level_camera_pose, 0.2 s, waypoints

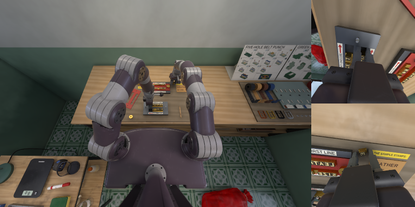R 166 760 618, -2 100 7, 95 0 31, 34. L -44 750 384, 0 100 0, 0 0 100, 15. Base. Head 0 62. Camera 794, 0 88 47, 100 0 0
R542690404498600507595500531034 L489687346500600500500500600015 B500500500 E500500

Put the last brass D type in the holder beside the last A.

R542690404498600507595500531009 L489688346501600500500500600028 E500499
